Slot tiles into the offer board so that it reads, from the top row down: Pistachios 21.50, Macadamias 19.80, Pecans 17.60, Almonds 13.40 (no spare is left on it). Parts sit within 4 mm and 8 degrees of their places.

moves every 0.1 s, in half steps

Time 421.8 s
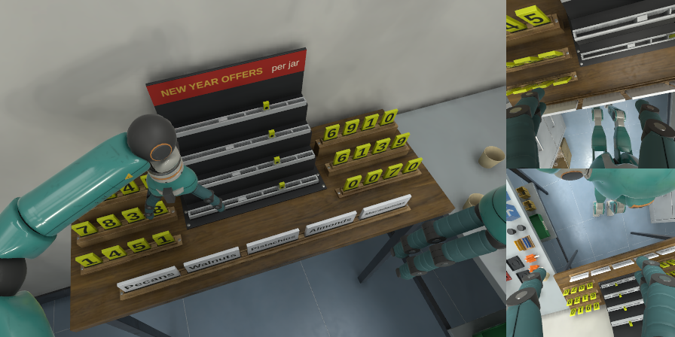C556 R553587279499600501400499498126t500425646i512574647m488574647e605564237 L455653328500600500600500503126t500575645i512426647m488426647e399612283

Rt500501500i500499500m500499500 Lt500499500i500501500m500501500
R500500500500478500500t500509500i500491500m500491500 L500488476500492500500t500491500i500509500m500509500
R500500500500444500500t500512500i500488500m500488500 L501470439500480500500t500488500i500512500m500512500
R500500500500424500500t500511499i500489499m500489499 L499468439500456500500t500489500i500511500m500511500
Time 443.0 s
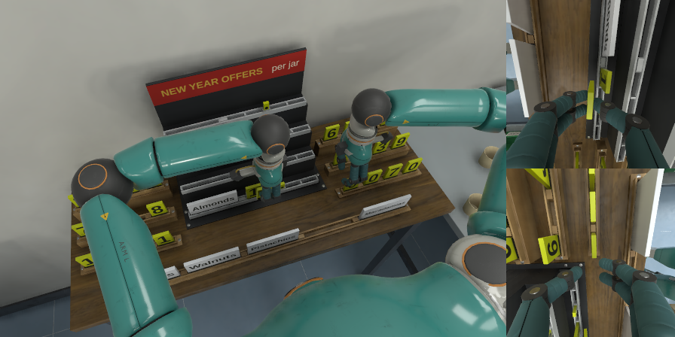C556 R552674363499600502529502404023t500479645i512520647m488520647e624618352 L500674352496599510472489595003t500510645i512490646m488490646e431614319

R555522507495500497500 L536522540503500499500
R528514503496500498500 L514514525
R509506500
hold
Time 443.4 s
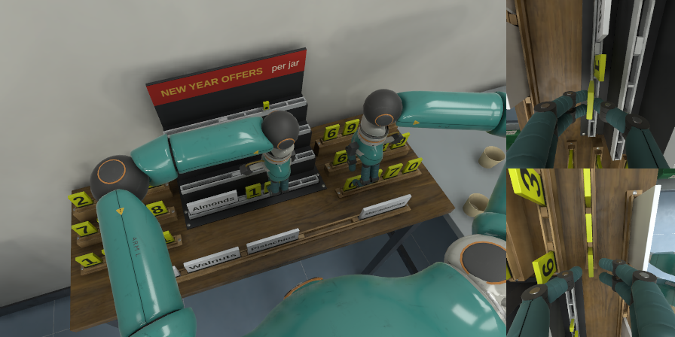C556 R557676364500600500529500404023t500479645i512520647m488520647e630618348 L503676357496599511472489595003t500510645i512490646m488490646e437616322

hold
R497516501t500504500i500495500m500495500 L499506511
R497532501t500505500i500494500 L497514519498498499500
R498532499t500505500i500494500m500495500 L497520514
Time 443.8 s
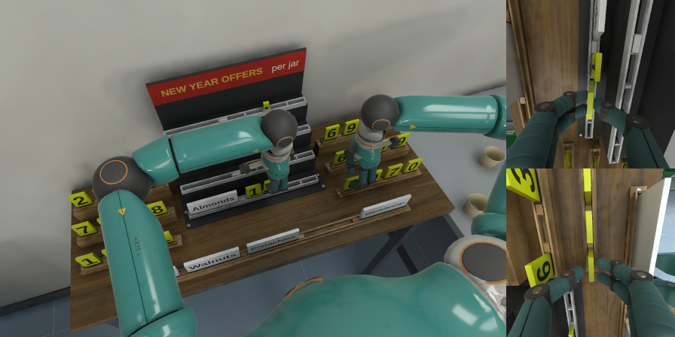C556 R557681364500600500529500404015t500483645i512516647m488516647e629620348 L503678359497599510471489595003t500510645i512490646m488490646e437617322

R498524499t500505500i500494500m500494500 L499518506
R500514500t500505500i500494500m500495500 L499518502
R500508500t500505500i500494500m500494500 L500518500502500501500
Rt500505500i500494500m500494500 L499516502512500504500
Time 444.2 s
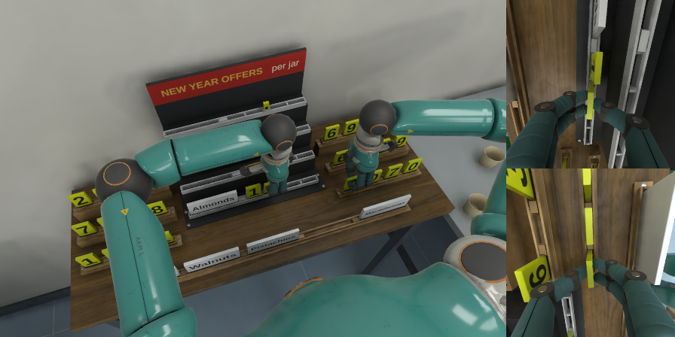C556 R557683364500600500529500404005t500488646i512510647m488511647e629621348 L503682360496599511471488595003t500510645i512490646m488490646e437619323

R500502500t500501500i500498500m500499500 L497514505521500506500
Rt500506497i500495497m500496497 L498508504516500504500
Rt500511494i500491495m500492495 L499502502506500501500
Rt500515493i500488494m500488495
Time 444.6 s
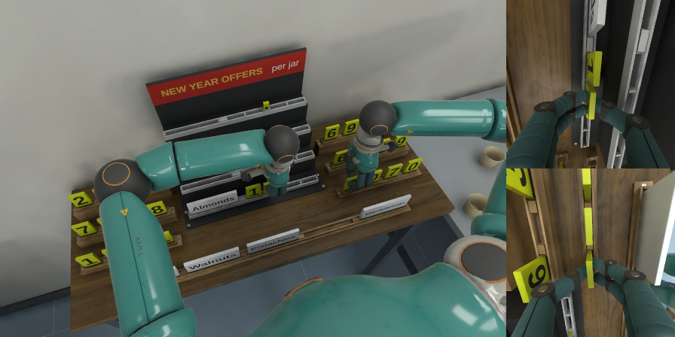C556 R557683364500600500529500404003t500489645i512509647m488510646e629621348 L503683360494598520471479593003t500511645i512490646m488490646e437619323

hold
R500496500m500489496 Lt500489495i500508497m500507497
R500480500 Lt500496498i500503499m500503499
R499464502 Lt500501500i500499500m500499500
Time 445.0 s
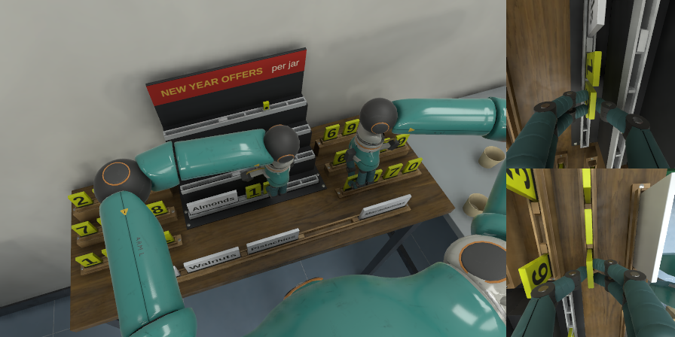C556 R557681364500600500529500404002t500489645i512509647m488509646e629621348 L503683360494598520471479593004t500512646i512490646m488490646e437619323

R494468504 Lt500502500i500498500m500498500
R488482505502500501500 L500500500t500503500i500496500m500496500
R483492507 Lt500503500i500496500m500495500
R480492508502500501500 L502494501t500508499i500492500m500492500
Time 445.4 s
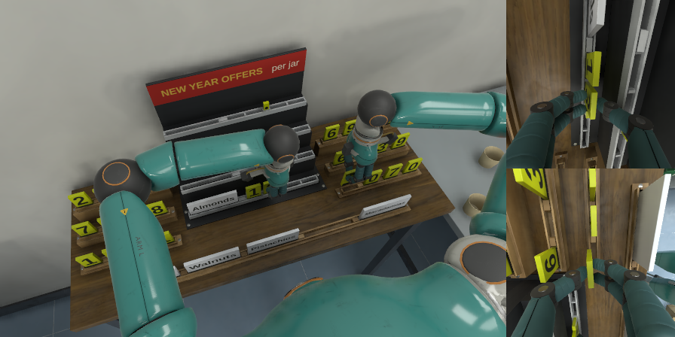C556 R554677365500600501529501404002t500489645i512509647m488509646e628620350 L503683360494598520471479593012t500515646i512486646m488486646e437619323

R479492505504500502500 L502474501t500506500m500494501e499480497
R479492505 L494456499e496468494
R479492505504500502500 L468454493498500499500
R478492504 L438462485496500500500m500499500
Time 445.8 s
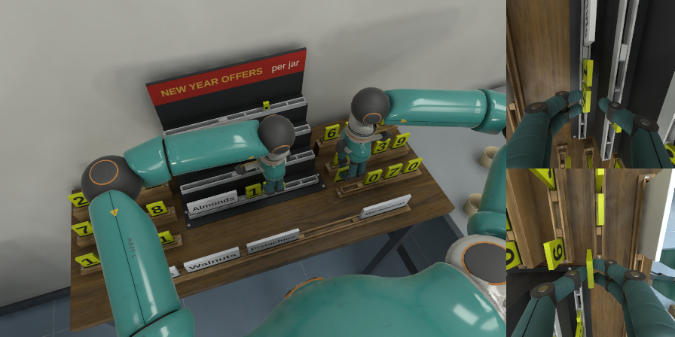C556 R550675366499600503529504404002t500489645i512509647m488509646e624620352 L498675360494598520471479593022t500520646i512481646m488481647e434614321

R476494503503500499500 L413466481494500499500
R478494504504500500500 L403464483492502498500
R479496503 L400466485492502498500
R479496501502500501500 L401470488494500499500
